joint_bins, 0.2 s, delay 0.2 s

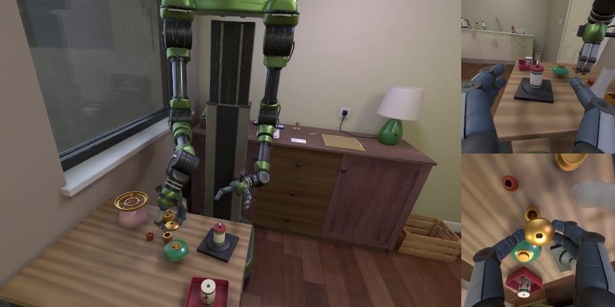R joints -21 12 75 -34 -65 -120, 569 -89 845, 0 0 -100, -87 50 0, 41, tips 0 -29 145, 12 29 147, -12 30 146. L joints -1 -22 74 118 -59 -46, 426 107 876, 98 -18 0, -18 -98 0, 105, tips 0 62 146, 12 -61 147, -12 -61 147. Torso joints 736. Base. Camera 1175 179 1420, -91 -11 -41, -14 99 6

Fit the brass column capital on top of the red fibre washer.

114 135 129 129 120 123 53 128 128 128 128 128 128 128 128 128 128 128 128 128 128 128 213 128 128 128 128 128 128 128 128 128 128 128 128 128
